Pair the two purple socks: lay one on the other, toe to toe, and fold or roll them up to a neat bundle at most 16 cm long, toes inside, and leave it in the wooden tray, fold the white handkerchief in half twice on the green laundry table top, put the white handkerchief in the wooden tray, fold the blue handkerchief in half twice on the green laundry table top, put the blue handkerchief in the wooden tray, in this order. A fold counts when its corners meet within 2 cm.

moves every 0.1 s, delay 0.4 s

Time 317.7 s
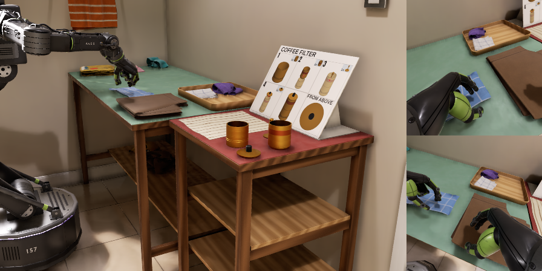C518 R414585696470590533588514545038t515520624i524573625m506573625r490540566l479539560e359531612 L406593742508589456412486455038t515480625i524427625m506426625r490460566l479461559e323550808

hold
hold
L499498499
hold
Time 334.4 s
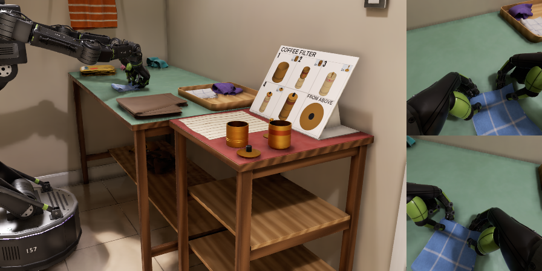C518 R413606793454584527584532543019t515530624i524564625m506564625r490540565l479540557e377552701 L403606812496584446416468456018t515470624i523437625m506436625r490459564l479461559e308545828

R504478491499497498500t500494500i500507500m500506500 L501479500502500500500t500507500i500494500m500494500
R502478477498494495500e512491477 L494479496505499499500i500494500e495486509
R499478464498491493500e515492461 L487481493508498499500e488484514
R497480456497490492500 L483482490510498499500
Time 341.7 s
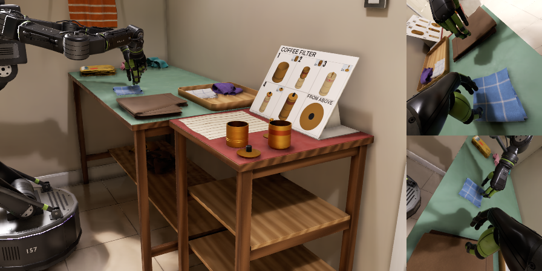C518 R424586723509599487484514598038t515521624i524574625m507573625r490540566l478540559e382540646 L407598782496599514435486575039t515480624i524426626m506426625r490460566l479461559e323538814

R483504533500497500500e505502523 L472493522499481501500
R484503532501497499500 L471493522498481501500
R485503530501496499500 L471492522498481501500
R486504527500496500500 L471492522499481500500
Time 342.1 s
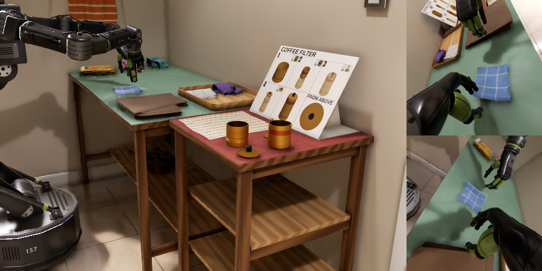C518 R420587732510599488480514597038t515521624i524574625m507573625r490540566l478540559e383541652 L397589793491599511417487554039t515480624i524427626m506426625r490460566l479461559e311532829

R488506524500497500500 L472493522499481500500
R489506522500497499500 L473494521498481501500
R489507521501497499500 L475495518496481501500
R490508520501497500500 L477496515495482500500
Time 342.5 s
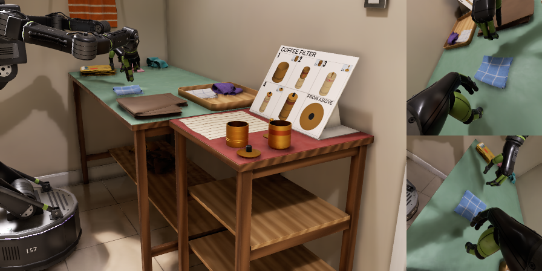C518 R413590748512599489474514596038t515521624i524574625m507573625r490540566l478540559e385543664 L383586804488599505404487525039t515480624i524427626m506426625r490460566l479461559e295529841

R490508520500497500500 L478497513495482499500e476496508
R491507518500498499500 L479497512495482499500
R494504511 L479497512494482499500
L479497511494482499500
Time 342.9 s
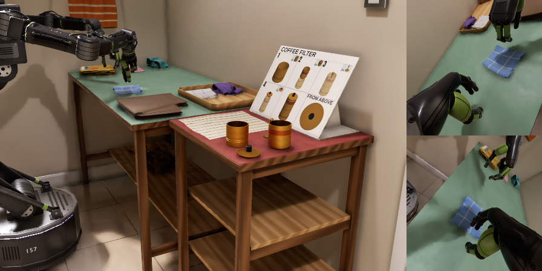C518 R408593758513599490470514594038t515521624i524574625m506573625r490540566l478540559e385545672 L372584813487599497401487497039t515480624i524427626m506426625r490460566l479461559e282528846

L479498511495482499500
L480498510495484499500
L488498506497490499500
hold
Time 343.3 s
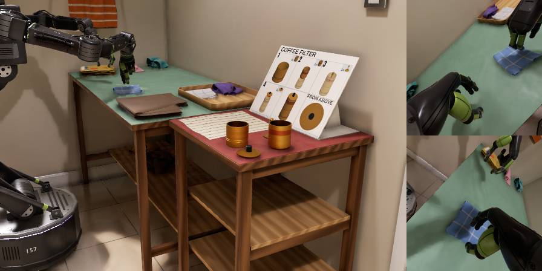C518 R405596764513599489468514594038t515521624i524574625m507573625r490540566l478540559e385546677 L363583818492599485405488471039t515480624i524427626m506426625r490460566l479461559e271527849

hold
L500499498
hold
hold
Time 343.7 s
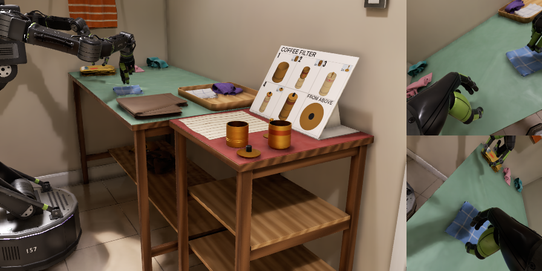C518 R405596764514599490468514594038t515521624i524574625m507573625r490540566l478540559e385546677 L357583822497598478412487454039t515480624i524427626m506426625r490460566l479461559e265528849

hold
hold
hold
R500512497e499502500
R501523496
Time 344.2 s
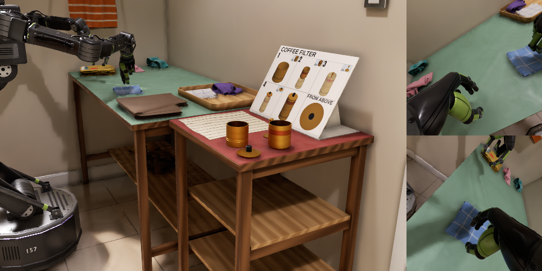C518 R405596764513599490468514594038t515521624i524574625m507573625r490540566l478540559e385546677 L357583822496598479412487454039t515480624i524427626m506426625r490460566l479461559e265528849

R501522497
R500514498
R499511499
R498509499501501500500
R493505497501507501500
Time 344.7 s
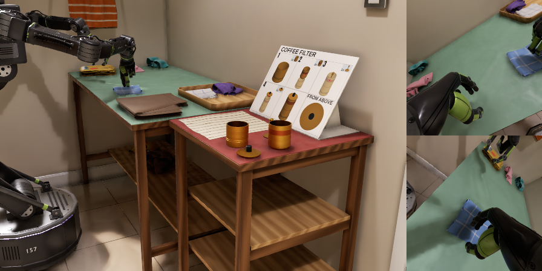C518 R406603764513599490468514594038t515521624i524574625m506573625r490540566l478540559e384549677 L357583822496598479412487454039t515480624i524427626m506426625r490460566l479461559e265527849

R489501494501515502500
R486500493500519502500
R485500492500519502500
R485500493501519502500i500500501
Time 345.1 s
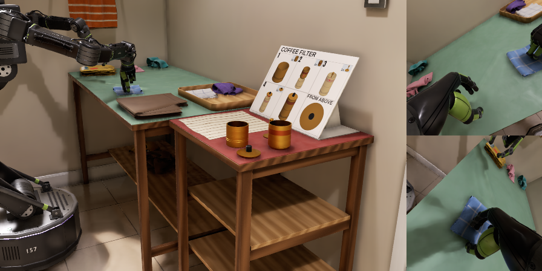C518 R405607764513599490470514594038t515521624i524573625m507573625r490540566l478540559e383551676 L357583822496598479412487454039t515480624i524427626m506426625r490460566l479461559e265527849

R485500493501519502500
R485500493500519502500i500501501
R485500493500519502500
R485500493500519502500
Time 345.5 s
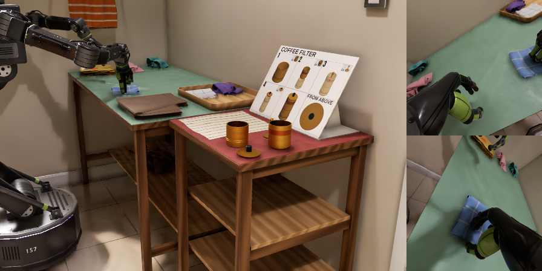C518 R400608761508599488492512599038t515521624i524573625m507573625r490540566l478540559e383552671 L357583822496598479412487454039t515480624i524427626m506426625r490460566l479461559e265527849

R485500493500519503500i501500500e498504495
R485500493500520503500
R486500493500519502500
R486500493501519502500i500500499
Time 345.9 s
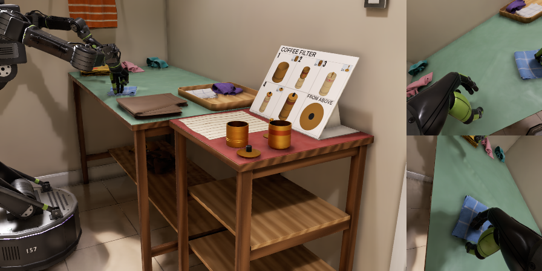C518 R393607759501599488524511596038t515521624i523574626m506573625r490540566l478540559e381555665 L357583822496598479412487454039t515480624i524427626m506426625r490460566l479461559e265527849

R486500493500519502500
R485500493500519502500
R485500494500519502500
R485499493500519502500
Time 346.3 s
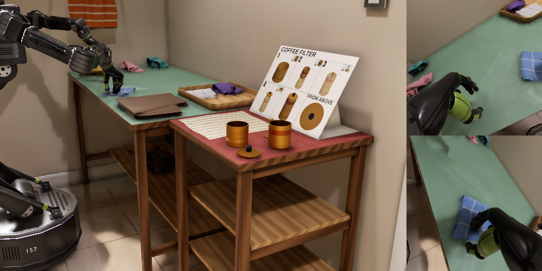C518 R387608756495599490550511586038t515521624i524574626m507573625r490540566l478540559e380558663 L357583822496598479412487454039t515480624i524427626m506426625r490460566l479461559e265527849

R485499493501519502500m500500501
R485500493501519502500
R486500494500517502500e496507507
R491500496500511502500
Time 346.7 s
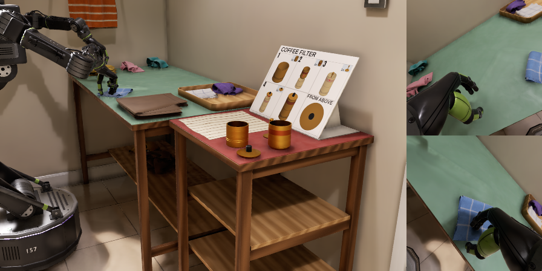C518 R380608754489599494573512568038t515521624i524574625m506573625r490540566l478540559e378562664 L357583822496598479412487454039t515480624i524427626m506426625r490460566l479461559e265527849

hold
hold
hold
R495501507
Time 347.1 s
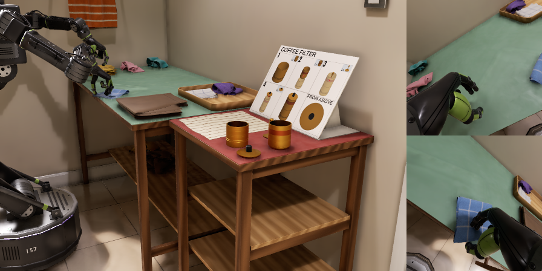C518 R374607752486599499587513547038t515521624i524574625m506573625r490540566l478540559e376565666 L357583822496598479412487454039t515480624i524427626m506426625r490460566l479461559e265527849

R491501515m499501500
R489500520
R489500520
R490500520
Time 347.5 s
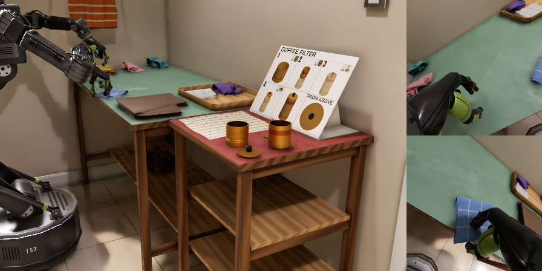C518 R373608753485599499588513545038t515521624i524574625m506573625r490540566l478540559e376566667 L357583822496598479412487454039t515480624i524427626m506426625r490460566l479461559e265527849

R490500520m501503501
R489500520
R490500518i500500501
R494500511e500498513
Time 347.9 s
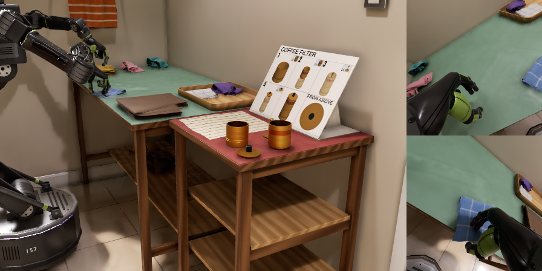C518 R369608760485599499588514545038t515521624i524574625m505572625r490540566l478540559e375567675 L357583822496598479412487454039t515480624i524427626m506426625r490460566l479461559e265527849

Re502497505
L500498498
hold
hold
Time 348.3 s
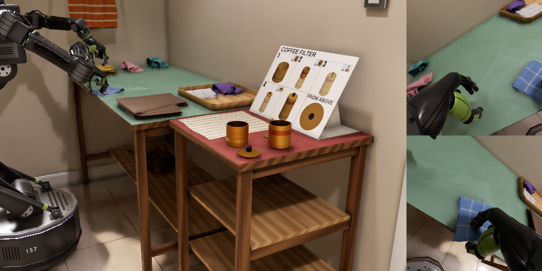C518 R365608769485599499588514545038t515521624i524574626m506573625r490540566l478540559e373569684 L357583822496598479412487454039t515480624i524427626m506426625r490460566l479461559e265527849

R499500500500507500500m500503501
R499500501499514500500
R499500502499517500500i499500499
R499500502500518500500
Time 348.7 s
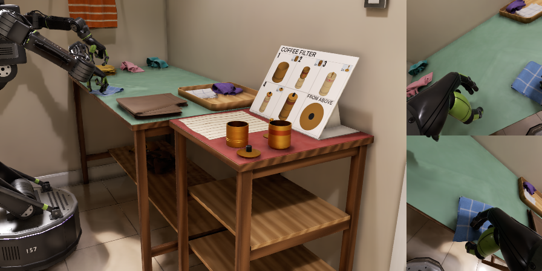C518 R365608769485599499588514545038t515521624i524574626m506573625r490540566l478540559e373568686 L357583821496598479412487454039t515480624i524427626m506426625r490460566l479461559e265527849

R499500502500518501500m501501501
R499500502500516501500i501500500e496499514
R499497501500510500500e502492510
R499493499500502500500m500500501e506490504
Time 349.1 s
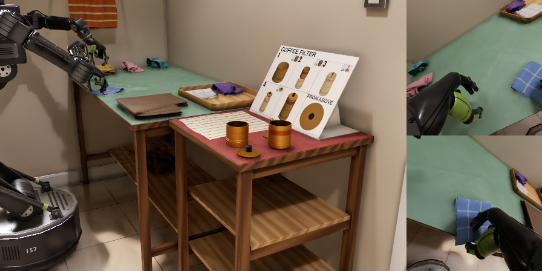C518 R365608770486599501595513526038t515521624i523573625m506575625r490540566l478540559e371570690 L357583822496598479412487454039t515480624i524427626m506426625r490460566l479461559e265527849

R500491497500494500500e512485498
R501490496500488500500m499498499e516481493
R501492495500484500500e514484488
R501496495500482500500
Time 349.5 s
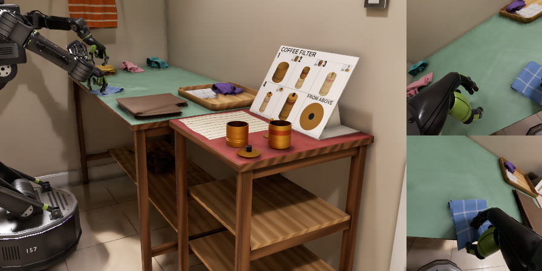C518 R364606771486599504599514509039t515521624i524573625m507575626r490540566l478540559e370568695 L357583822496598479412487454039t515480624i524427626m506426625r490460566l479461559e265527849

R502500495500481500500
R502502495501483500500
R501502496501490500500
R499500498500496500500
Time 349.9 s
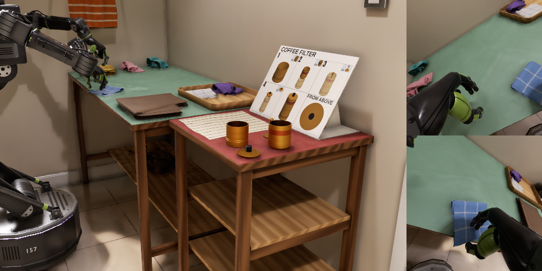C518 R365604770486599500594514530038t515521624i524573625m506574625r490540566l478540559e376562691 L357583822496598479412487454039t515480624i524427626m506426625r490460566l479461559e265527849

R499499499
hold
hold
hold
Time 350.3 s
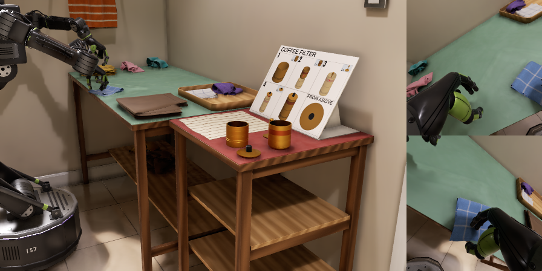C518 R366605768486599498588514545038t515521624i524573625m506573625r490540566l478540559e377561686 L357583822496598479412487454039t515480624i524427626m506426625r490460566l479461559e265527849

hold
R500500498
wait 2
R500499499
hold
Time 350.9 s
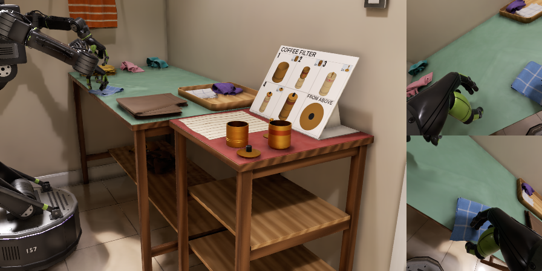C518 R366605768486599498588514545038t515521624i524573625m506573625r490540566l478540559e377561686 L357583822496598479412487454039t515480624i524427626m506426625r490460566l479461559e265527849

R500498498500497500500
R500498497500490500500
R500499496500485500500
R500500495501484500500
R500501495501484500500
R500503496500485500500
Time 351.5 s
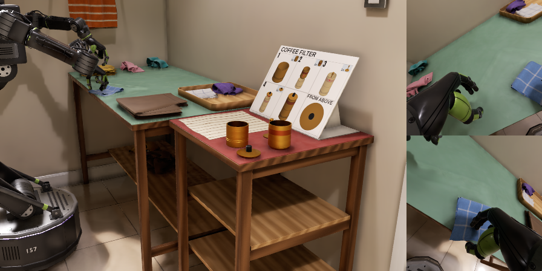C518 R366605768486599497586514549038t515521624i524573625m506573625r490540566l478540559e378561684 L357583822496598479412487454039t515480624i524427626m506426625r490460566l479461559e265527849

R501505497500489500500e503495493
R500507498
R498507497503499498500
R494506495508500493500
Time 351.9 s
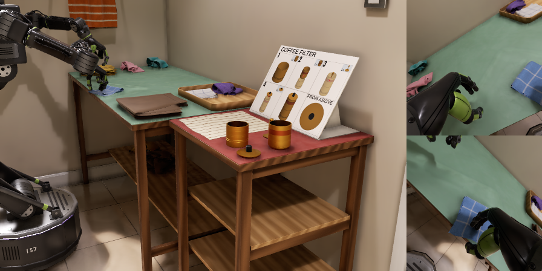C518 R366605767486599495574514566038t515521624i524573625m506573625r490540566l478540559e379559680 L357583822496598479412487454039t515480624i524427626m506426625r490460566l479461559e265527849

R491505493512501490500
R490506492513501489500
R491506493513501489500m500501501
R492506494513500489500
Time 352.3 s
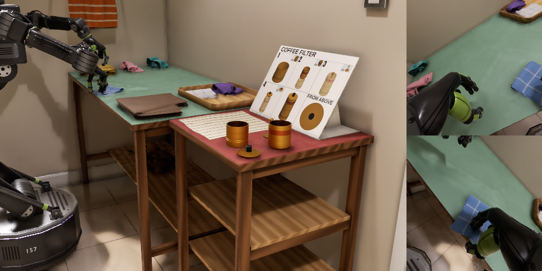C518 R366608766490599497567509573037t515521624i524573625m506573625r490540566l478540559e379560675 L357583822496598479412487454039t515480624i524427626m506426625r490460566l479461559e265527849

R492506495513500489500m501500501e489515484
R493507494513501489500e488515485
R493507495513501489500m501498500
R493506495513500489500m500497500
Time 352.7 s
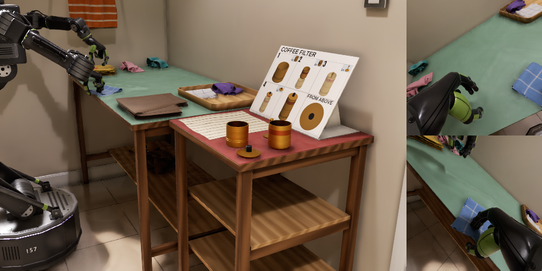C518 R363610764508598516567483572038t515521624i524573625m506575625r490540566l478540559e375567668 L357583822496598479412487454039t515480624i524427626m506426625r490460566l479461559e265527849

R494506496513500488500
R495506496513501488500m499496499
R495506496513501489500e485512492
R495506496513500489500m500496499e487510494
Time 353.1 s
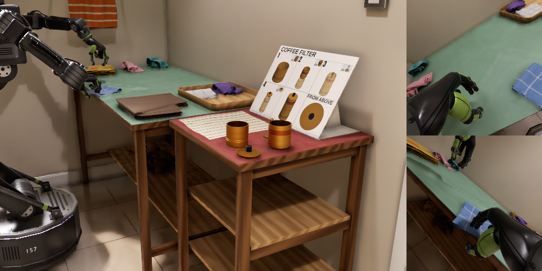C518 R361612764525591534562458567039t515521624i524573625m507576626r490540566l478540559e369574661 L357583822496598479412487454039t515480624i524427626m506426625r490460566l479461559e265528849

R496505497511500491500m500496499
hold
hold
R499500499500500500500
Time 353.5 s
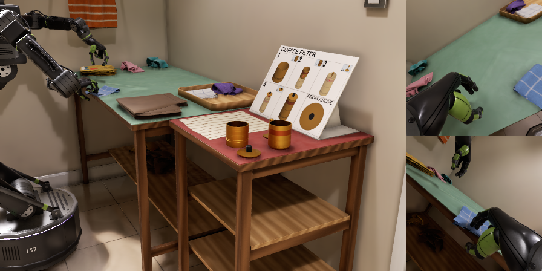C518 R360613763540577550552436557038t515521624i524573625m506575626r490540566l478540559e363579657 L357583822496598479412487454039t515480624i524427626m506426625r490460566l479461559e265527849

Ri499500501
Rt500502500i499499500m500497499
R500499499t501510498i499495499m500494498r500500498l501500499
R500499500t500504501i500495500m500495500r500500501l501499501
R501498500t500501501r500500501
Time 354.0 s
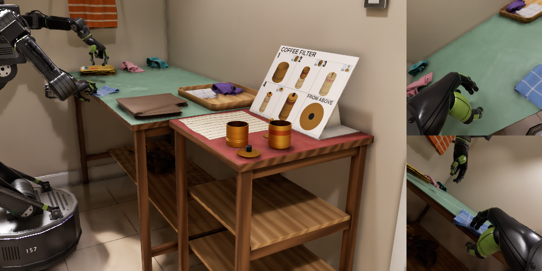C518 R359614763544571555548429552039t515521624i524574625m506574625r490540566l478540559e361580657 L357583822496598479412487454039t515480624i524427626m506426625r490460566l479461559e265527849

R501498500t500501501i500496500m500496500l500500501
R501498501t500502500i500496500m500495500
R501498501t500506499i500496499m500497499r500500499l500500499
R501498501t500503500i500495500m500496500l500500499
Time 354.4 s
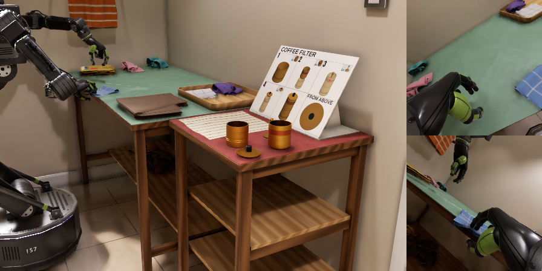C518 R360614763544571555548429552030t515526624i523571625m507572625r490540566l479539559e362580657 L357583822496598479412487454039t515480624i524427626m506426625r490460566l479461559e265527849

R501498501t500503500i500495500m500495500l501500500
R501497501t500502500l500500501
R501497500t500503500i500495500m500495500r500500501
R500498500t500503500i500495500m500495500
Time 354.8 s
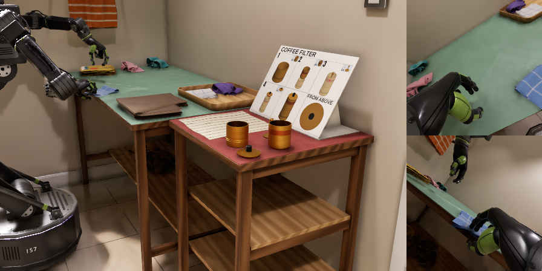C518 R360613764544571555548429552022t515530624i524566625m507568625r490540566l479539559e362580657 L357583822496598479412487454039t515480624i524427626m506426625r490460566l479461559e265527849

R500497500t500503500m500495500
R499496500t500506498i499495498m500496498r500500499l500500499
R498495499t501516495i499491497m499491496r500500497l501500497
R498495498t502523490i498488495m499488494
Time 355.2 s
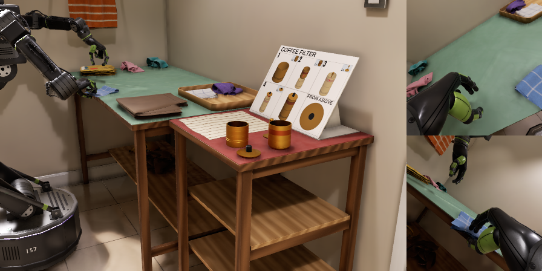C518 R361612764544571555548429552015t515533624i524561626m507563626r490540566l479539560e362580658 L357583822496598479412487454039t515480624i524427626m506426625r490460566l479461559e265527849

R499495498t502519492m499491496r500500497l501501497
R499495499r500500497
R499495500r500500497l500500498
R499495499i498489496m500492496r500500497l500500498
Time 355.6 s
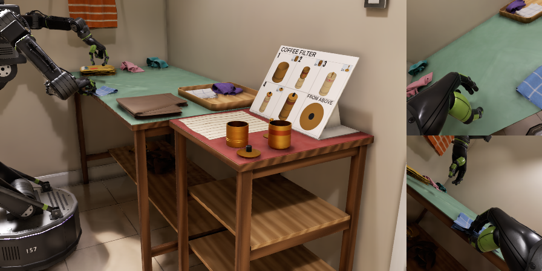C518 R360611764544571555548429552001t516540622i523556624m506557623r490540564l479539558e362580658 L357583822496598479412487454039t515480624i524427626m506426625r490460566l479461559e265527849

R499495499r500500497l500500498
R499497499t502518492m500491496l500501498
Ri498488496r500501498l500501498
Rl500501498
